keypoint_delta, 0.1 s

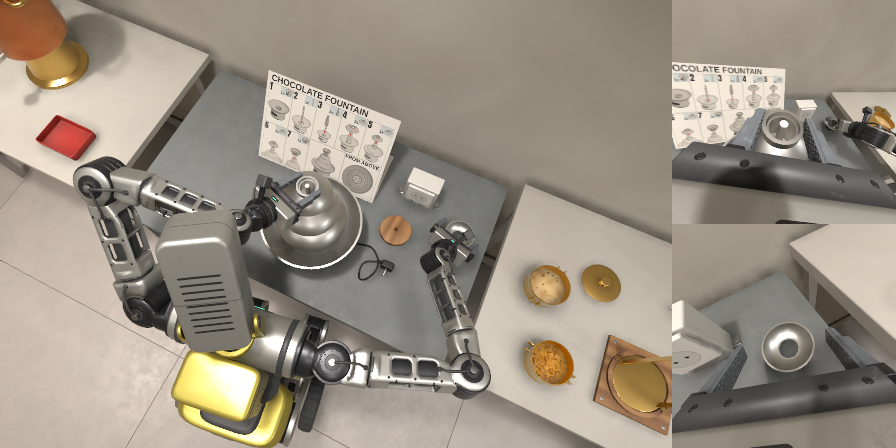R 380 1177 418, 54 62 58, 73 0 -68, 110. L -60 896 439, 66 37 65, 70 1 -72, 53. Base. Camera 1263, 1 93 36, 100 -1 0

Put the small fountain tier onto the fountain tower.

L500506500493500507507500493
